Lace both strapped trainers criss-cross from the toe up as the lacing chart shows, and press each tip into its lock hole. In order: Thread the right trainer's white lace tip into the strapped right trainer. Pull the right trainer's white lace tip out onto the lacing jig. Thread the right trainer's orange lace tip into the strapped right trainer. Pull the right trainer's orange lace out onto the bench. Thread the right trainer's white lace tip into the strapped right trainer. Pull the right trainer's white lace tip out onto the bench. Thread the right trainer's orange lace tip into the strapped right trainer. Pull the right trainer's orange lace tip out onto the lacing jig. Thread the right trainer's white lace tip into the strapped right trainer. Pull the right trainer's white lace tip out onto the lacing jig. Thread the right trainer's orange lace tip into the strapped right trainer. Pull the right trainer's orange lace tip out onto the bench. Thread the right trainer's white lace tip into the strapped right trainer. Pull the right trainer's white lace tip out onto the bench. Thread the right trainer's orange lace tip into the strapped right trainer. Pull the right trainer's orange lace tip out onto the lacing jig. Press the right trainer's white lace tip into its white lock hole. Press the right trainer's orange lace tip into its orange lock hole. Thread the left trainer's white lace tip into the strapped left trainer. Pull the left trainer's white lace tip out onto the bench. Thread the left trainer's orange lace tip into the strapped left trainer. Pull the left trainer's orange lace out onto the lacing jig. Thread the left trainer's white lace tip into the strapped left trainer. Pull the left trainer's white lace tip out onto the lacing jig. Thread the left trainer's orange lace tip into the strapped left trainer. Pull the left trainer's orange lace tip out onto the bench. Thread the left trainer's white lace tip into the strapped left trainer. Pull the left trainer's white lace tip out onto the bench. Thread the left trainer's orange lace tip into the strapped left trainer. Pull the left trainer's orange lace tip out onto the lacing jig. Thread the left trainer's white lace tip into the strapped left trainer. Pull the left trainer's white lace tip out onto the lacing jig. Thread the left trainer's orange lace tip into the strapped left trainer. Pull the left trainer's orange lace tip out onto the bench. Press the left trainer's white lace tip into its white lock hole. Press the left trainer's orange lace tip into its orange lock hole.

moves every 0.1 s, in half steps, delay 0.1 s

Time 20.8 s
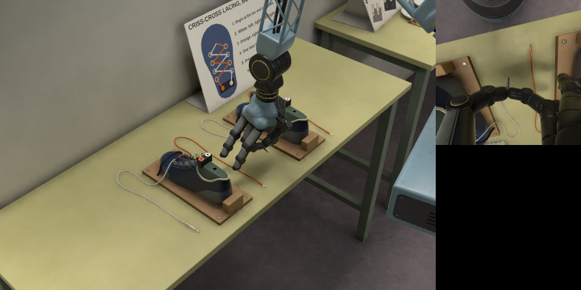C540 R525756560496600503414499449000t500488657i530604672m500507660r470606671e553577537

R452462591517546490500t500517489i500494503r500496502e430506430
R453472600516550489500i500495502r500496502e420526433
R454474601515550486500e423542442
R464476601512548487500i500497501r500496502e434552461
R480482600512544487500e447558478
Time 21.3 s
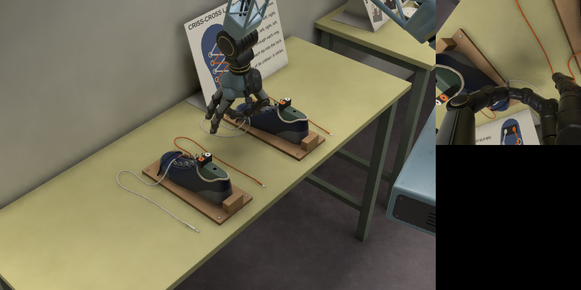C540 R514746584510598514401511490000t500488658i530596676m500507660r470600674e538579521

R503488600510540487500
R524494598508536489500r500497501
R548500599507532490500
R562504594506528492500
R570506587503526492500r500498501
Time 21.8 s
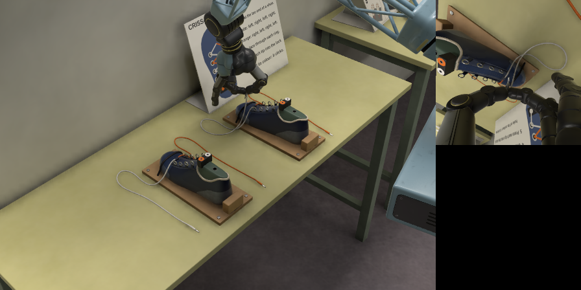C540 R519744610525596515405521524000t500488658i530595676m500507660r470596676e531593523

R570508577502524494500
R556510555504520495500
R534512528504514495500
R506512492502510497500
R485514466501506498500
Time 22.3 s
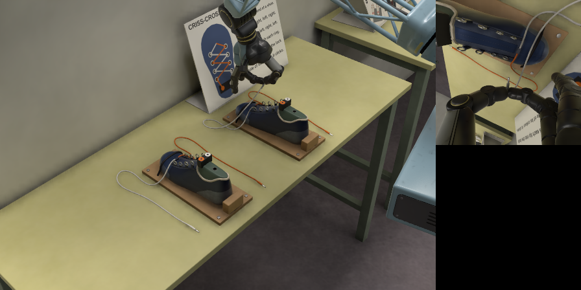C540 R533746624532594511412525542000t500488658i530595676m500507660r470594677e535603534

R479514454501504498500e472502467
R481516456e474504471
R489512472e484502481
hold
hold
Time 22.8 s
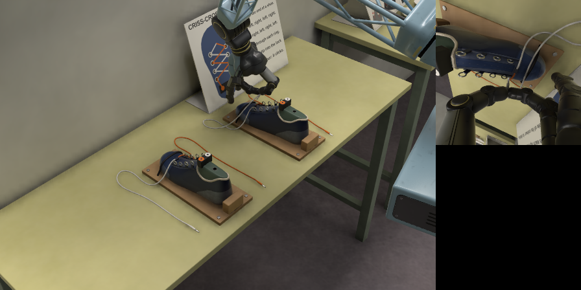C540 R529750615533594511414525544000t500488658i530595676m500507660r470594677e530604528

R498498499
R497500498
hold
hold
R497506490
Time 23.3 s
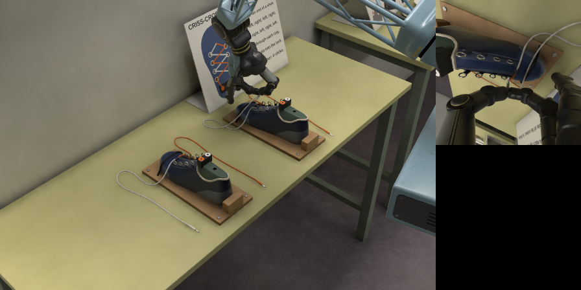C540 R529750615533594511414525544000t500488658i530595676m500507660r470594677e529604528

R495516476
R495522476
R498522486
R499516494
hold
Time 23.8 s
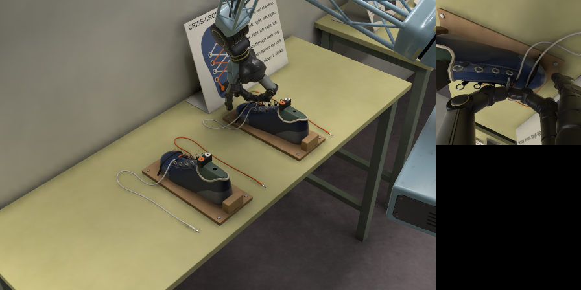C540 R528754611533594511414525544000t500488658i530595676m500507660r470594677e528605526

hold
hold
R499500494
R497500488
R493502482
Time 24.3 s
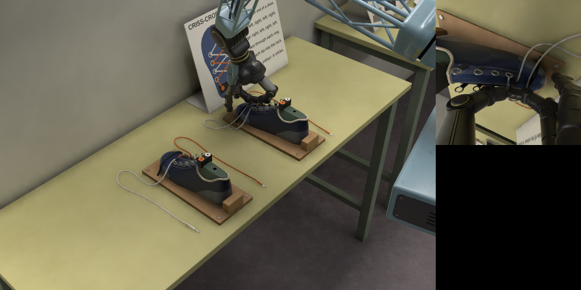C540 R528755610533594511414525544000t500488658i530595676m500507660r470594677e527606526

R490504483
R490504483
R492504484
hold
R498500496
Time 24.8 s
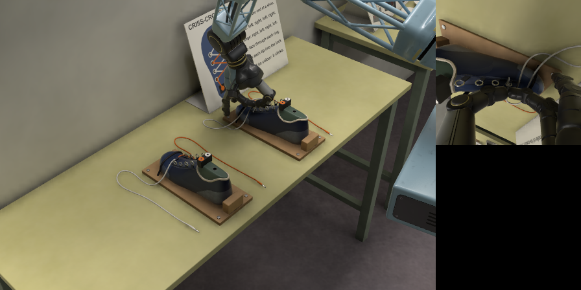C540 R525756605533594511414525544000t500488658i530595676m500507660r470594677e526605524

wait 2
Rm500473480r500501499
Rt500512492i500508496m500481486r500508496
Rt500501497i500517491m500496495r500517491
Rt500494500i500522487m500508499r500522487
Rt500493501i500520487m500510500r500519487
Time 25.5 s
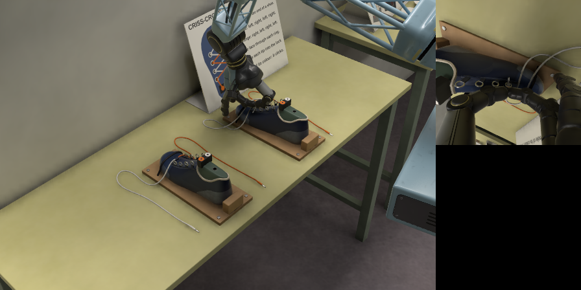C540 R525756605533594511414525544000t500488658i530602673m500507660r470601673e526605523

Rt500493501i500515489m500511501r500514489
Rt500496501m500505501r500510492
Rt500499500i500504496m500501500
hold
Ri500503497
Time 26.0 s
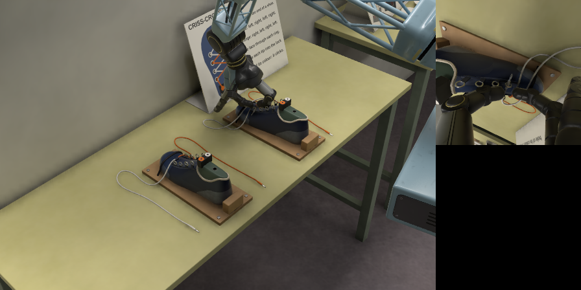C540 R525755605533594511414525544014t500481658i530622659m500518660r470625657e526605523

Ri500505496
R500496500
R497490498500502500500i500503497
R492482497
R489478494500506503500
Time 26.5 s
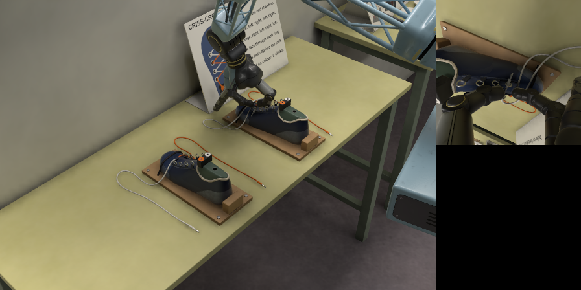C540 R525755605533594511414525544013t500481658i530625657m500517660r470625657e526604523

R487474488504518508500
R486474482506526509500
R490482487504520508500
hold
hold
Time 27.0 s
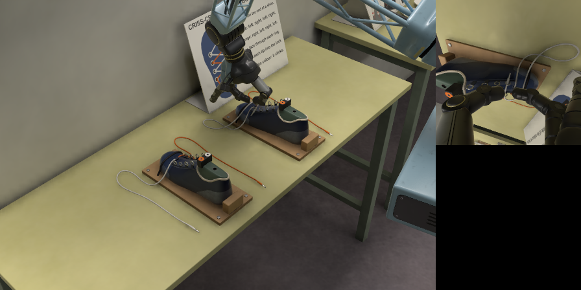C540 R522749602529595510420519557013t500481658i530625657m500517660r470625657e526599520

R500500500
R500502497502500497500
R496514492517508488500e463530460
R494526488531514476500e435560426
R489532482538516469500e418590399
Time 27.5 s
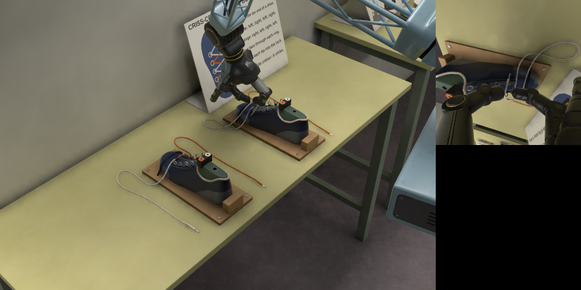C540 R522750602532594512422519560013t500481658i530625657m500517660r470625657e524601518

R491532486538516469500e423610402
R496528492529512474500e447596428
R504524498518506483500
R508520503509502492500
R508516503
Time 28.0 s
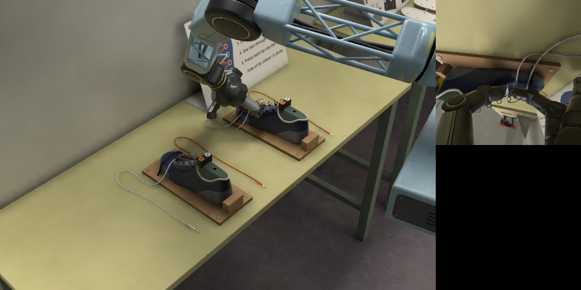C540 R521757600554579530434517573013t500481658i530625657m500517660r470625657e509622499

R505510504
hold
hold
R503500500t500502500m500499501
R504500501t500505500m500496501
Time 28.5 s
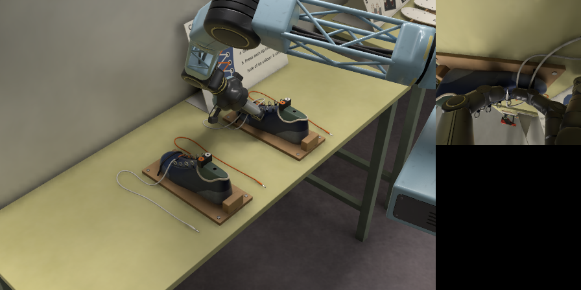C540 R522759600555577531434517574012t500481658i530625657m500517659r470625657e508625499

hold
Rt500504500m500495500
R503502502t500504500m500495500
Rt500504500m500495500
R500502497t500504500m500495500
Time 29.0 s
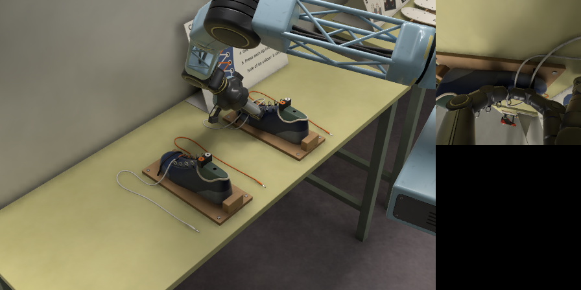C540 R522759600555578531434517574002t500487658i530625657m500512660r470625657e508625499

R495502494t500499500m500495500
R490502487m500495500
R484498481498500503500m500495500
R478496469491498516500m500495500
R471496458482496527500t500503499i500499501m500497498r500499500
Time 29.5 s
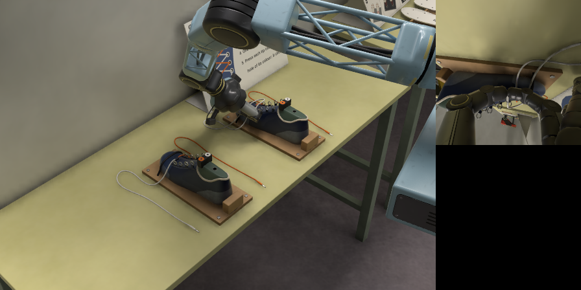C540 R520759597553579530434516573000t500486658i530625657m500507661r470625657e508624498

R471500448478492536500t500509495i500495505m500489492r500497503
R470502440478488543500t500515491i500493506m500481485r500494505
R469504432480484543500t500511493i500493506m500485489r500493506
R471506428486482539500t500506496i500492506m500491494r500490508
R471512426488480536500t500501499i500492506m500497498r500488508
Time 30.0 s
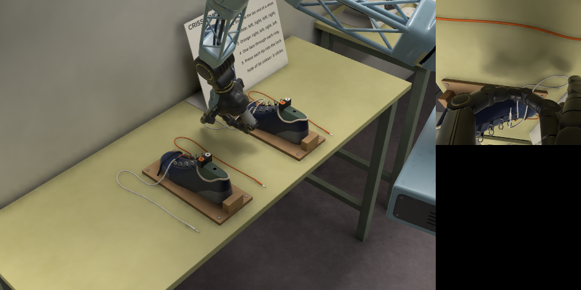C540 R511760582522596520423505563000t500489657i530618663m500506659r470616664e518600507

R472512427486480535500t500499500i500492506m500500499r500493505
R476512432485480534500i500492505m500500499r500501499
R479514442486482532500i500496503r500508494
R490518467489486524500t500500499i500499500r500509493
R502522494492492517500i500500499r500509493
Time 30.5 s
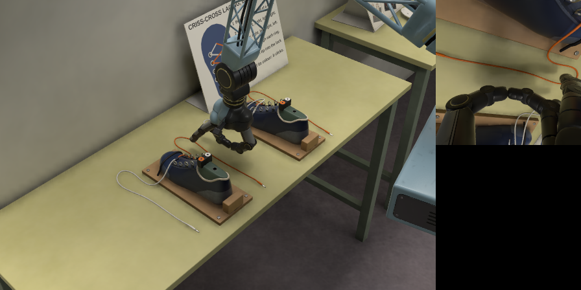C540 R504764565492599511414488549000t500487657i530608670m500508659r470607671e534587524

R513526520i500502498
R519528532496498505500i500502499r500508494
R515528526t500501500i500502499r500508494
R512526517
R504516508
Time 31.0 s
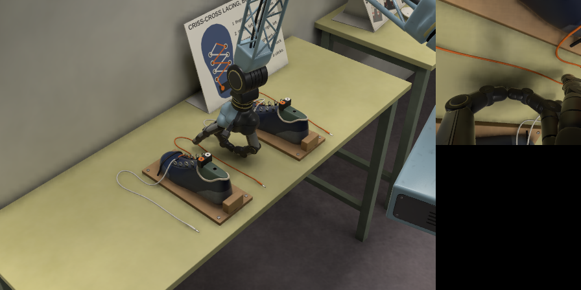C540 R507771569487599508413485547000t500487657i530610668m500507659r470611668e544592539

R500506503m500498500
hold
Rm500498499
Rt500501500m500498499r500505496
Rt500499500i500504497m500501500
Rt500496500i500510493m500507500r500508493
Rt500493501i500513490m500510501
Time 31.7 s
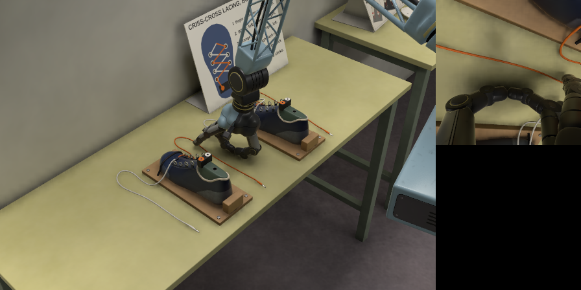C540 R507772570487599508413485547000t500487657i530612667m500508660r470613666e545594540

Ri500511491r500506495
Rt500495501
Rt500496501m500502500
Rr500506495
R502498501t500498502m500499500
R507484510r500504497
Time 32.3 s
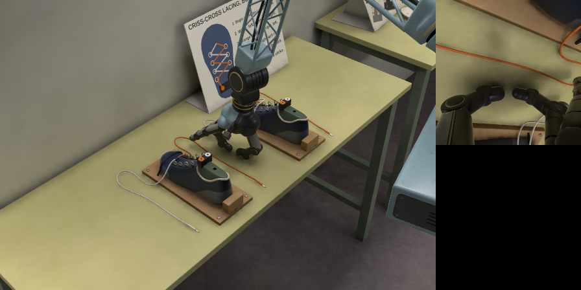C540 R507772570487599508413485547013t500481657i530624657m500517660r470616665e545594540

R512468521r500505496e516474499
R512458527t500501500r500505496
R512460524r500505495
R508474516r500504496
Rr500504496
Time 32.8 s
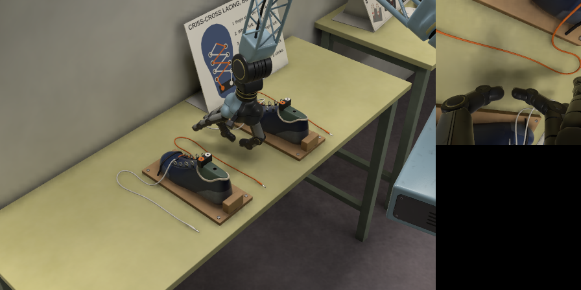C540 R510765574486599508413484547013t500480658i530624657m500516660r470621660e549588541

Rr500503497
hold
R502498507500502497500
R515482536501504486500r500503497
R527466568503508472500r500503497
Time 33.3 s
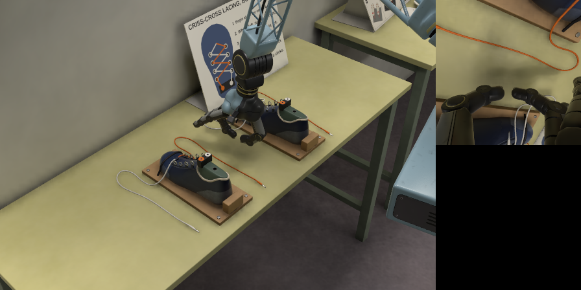C540 R510763576487599508413485548012t500480658i530624657m500516660r470619662e549587540

R531456586505510464500r500506494e431510436
R533454590504510461500r500507494e435526444
R534454591504510461500
R530456583503508462500r500503497
R516470552504506475500r500503497
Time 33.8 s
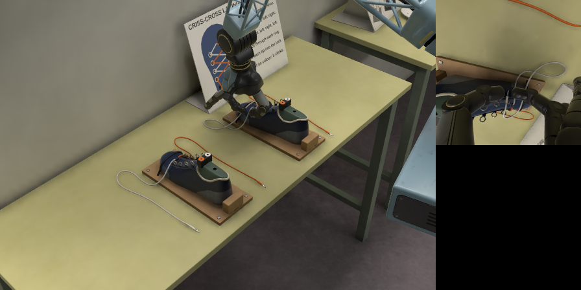C540 R519753596516598510417508555012t500481658i530624657m500516660r470622660e536591528

hold
R503500502r500503497
Rr500505496
R500500500
R500500500
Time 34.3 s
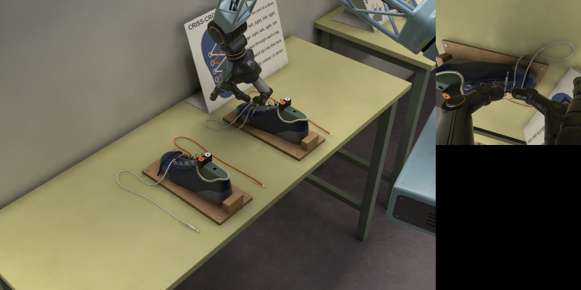C540 R522749603527596511419516557012t500481658i530624657m500516660r470621661e532595526

R501506496509506494500e480510480
R498518489525518486500e448530446
R491528478538526479500e422554417
R491530476544528475500e413578402
R493528482538524479500
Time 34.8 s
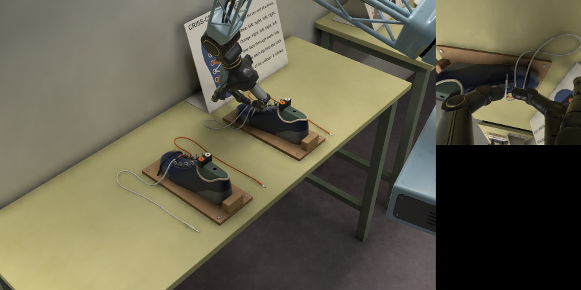C540 R522752601536591521428513568012t500481658i530624657m500516660r470623658e523601518

R499526492528516483500
R504522498517508488500
R509520502508504493500
R505514504
R503508502
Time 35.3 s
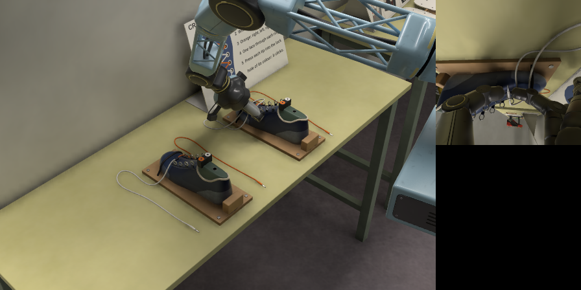C540 R522758600551580533439506579012t500481658i530624657m500516660r470623658e512617504

Rm500501500
hold
hold
R498494499500488487500
R495488496498476476500
R494486495499474472500
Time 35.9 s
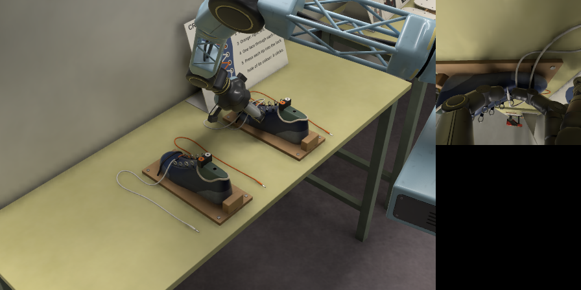C540 R522759600552578535437508577012t500481658i530624657m500516660r470623658e511619503

R496488499500476473500
R502498501502484481500
R505504504502490491500
R510508507501496496500
R511510508
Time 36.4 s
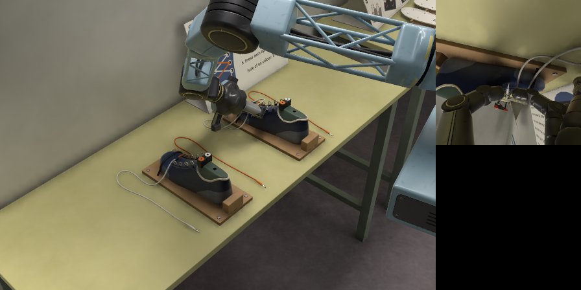C540 R522757600559568544427521565013t500481658i530624657m500517660r470623658e507625495

R505508504
hold
R503502502
hold
Rt500502500m500498500r500501499
Rt500505500m500495500
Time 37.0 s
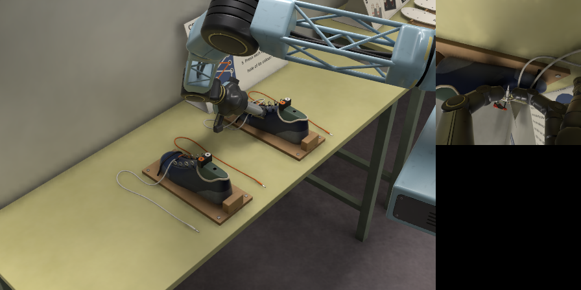C540 R523758601559567545427521565012t500481658i530624657m500517660r470623658e507627496

R503502502
Rt500504500m500495500r500502498
R504502501t500499500m500495500
hold
Rt500499500m500500501
Rt500505497i500498502m500493496r500501499
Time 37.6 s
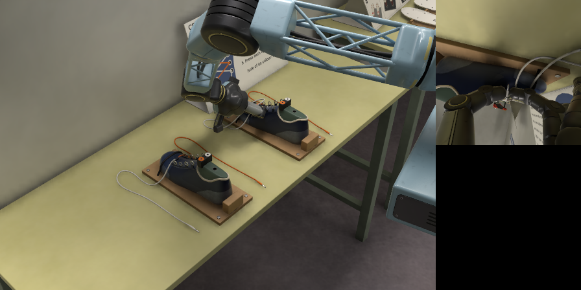C540 R523758601559567545427521565004t500484658i530624657m500511660r470622660e507627496

Rt500512494i500495504m500484490r500498501
Rt500517490i500493506m500475483r500495504
Rt500517490i500492506r500493506
Ri500492506m500477484r500494504
Rt500517489i500492506m500476484r500495503
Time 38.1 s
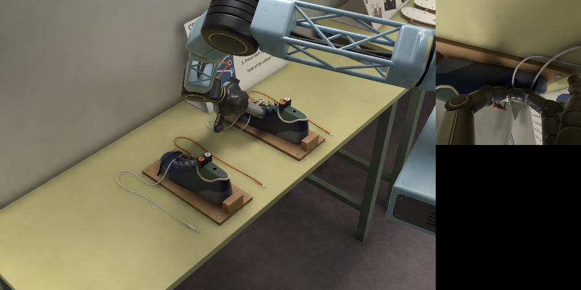C540 R523758601559567545427521565000t500486658i530617663m500509658r470614666e507627496

Rt500517489i500492505r500496503
R502502501i500492505r500493505
R498502499
R495504496t500518488i500492505m500475482r500499501
R490504490500500497500
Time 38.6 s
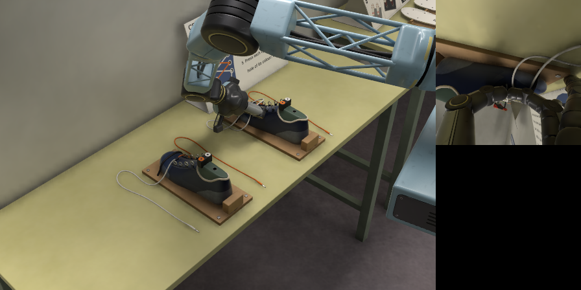C540 R523758601559567545427521565000t500487657i530613666m500508659r470605672e507627495

R487502480498500499500t500517489i500492505m500475482
R478502469495500504500
R475500464487500510500
R474498461475500524500
R473498460468500536500t500517489i500492504m500474481
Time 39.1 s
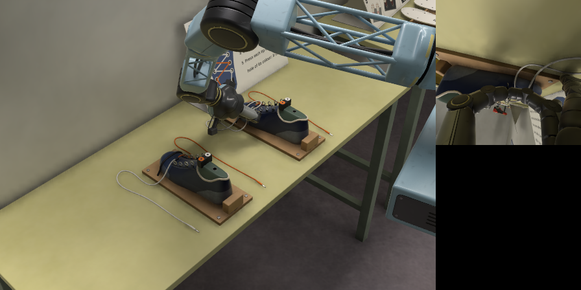C540 R518759595555573541426520564000t500488658i530606670m500508660r470606672e507624495

R473498452468498543500i500493504
R473502442472494544500
R474506438478490543500i500495503
R475510434482488541500t500517488i500495503
R475510434482488541500
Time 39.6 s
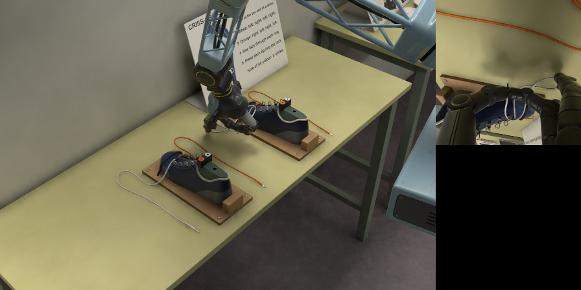C540 R511761581523594523418507556000t500488658i530598675m500508660r470606671e520598510

R475510434482488541500
R479512442481488538500
R483514452483488532500
R494516481488492523500
R507520508492496514500
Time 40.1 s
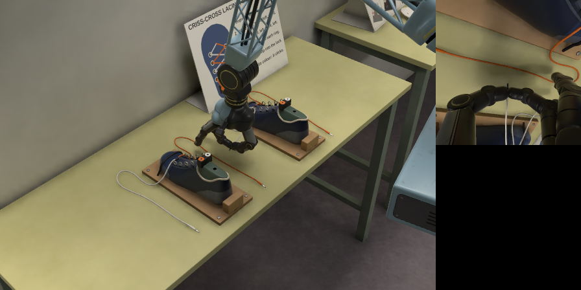C540 R505764566492599510413488547000t500488658i530595676m500508660r470606671e538587529

R516524525
R517526530496500505500
R512526524t500516489i500499500m500475482r500501499
R508524516t500513492i500496501m500480487r500499500
R502516507t500509494i500495502m500485491r500499501
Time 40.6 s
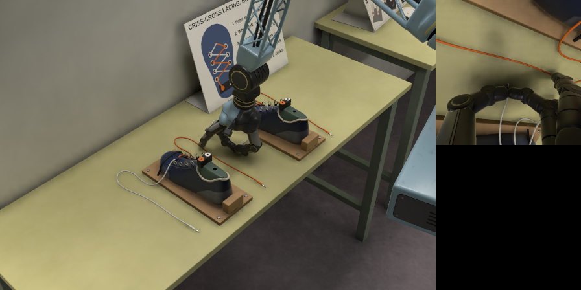C540 R508771571487599507413485547000t500488658i530594677m500508660r470605672e548593542

Rt500508495i500497501m500488493r500502498
Rt500505497i500503499m500492495r500507495
Rt500504498i500509496m500494497r500511493
Ri500514493r500514490
R501502498i500515492r500514490
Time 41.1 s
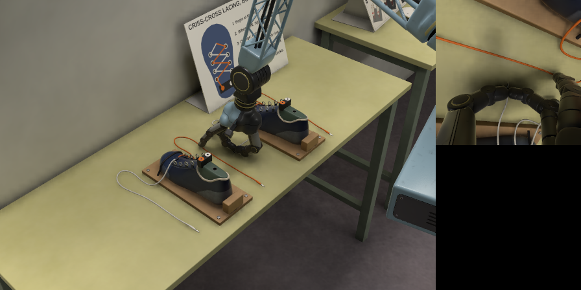C540 R508772572486599507413484547000t500488658i530599674m500508660r470605672e549594544

Ri500511493m500493496r500510492
R501502498501500498500t500505497i500507496r500506496
Rt500504497i500504497m500494496r500505496
Rt500499498i500507495m500500498r500505496
Rt500494499i500510492m500506499r500507494
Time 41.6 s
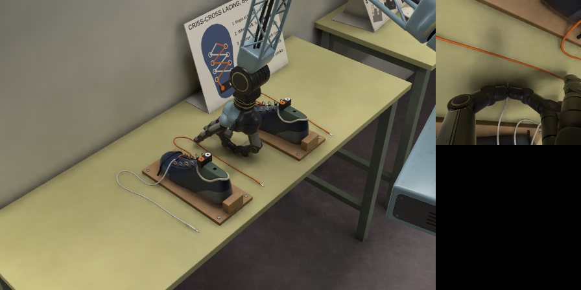C540 R508772572487599508413485547000t500488658i530614666m500508660r470615665e548594543

Rt500493500i500510492m500508500r500509492
R500500497t500493501m500508501
Rt500494501
Rt500495501i500501499m500502500
Rt500496501
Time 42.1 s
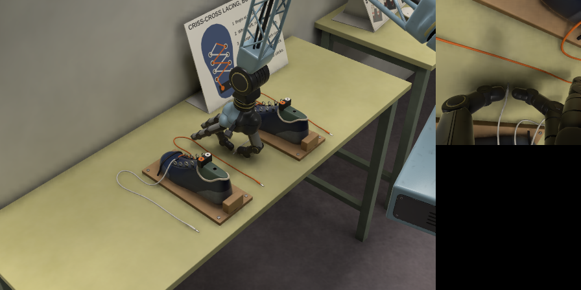C540 R508772572487599508413485547012t500482657i530624658m500517660r470624657e547594543

R502502501
Rt500496502
R504486501500506500500t500493502i500502498m500504500
R509460502500512500500t500488502m500508500
R514432505498524499500t500492501
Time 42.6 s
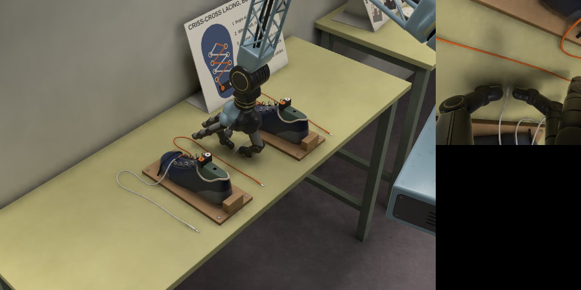C540 R509770572487599508414485549018t500477658i530623659m500518660r470624657e547594542

R521412508498536499500t500497500
R528402509497546498500t500501499i500503497
R532396507498554496500
R537400510498560496500
R543410512495566496500
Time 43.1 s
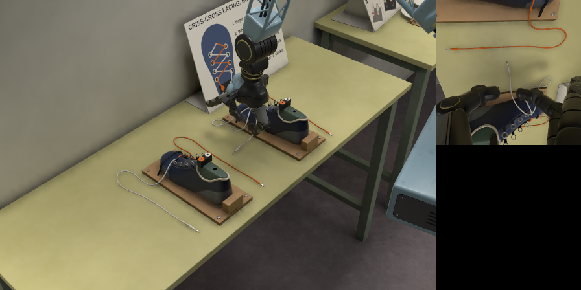C540 R516746574492599511439487578029t500472657i530623659m500525660r470624657e551574532

R557430518495574496500
R569452522495582496500
R580474523496590499500
R589490524496596499500
R597498528496600499500
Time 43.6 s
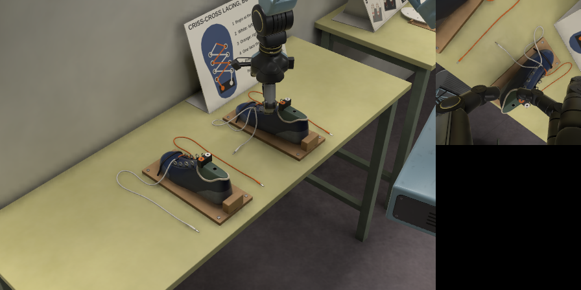C540 R533733579500600509507491599029t500473657i530622659m500525660r470624657e553562522

R595500526496600499500
R595500526496600502500e497512510
R597502528496600502500e501514516
R592512527497596500500e505520526
R585526524499590502500e507530538
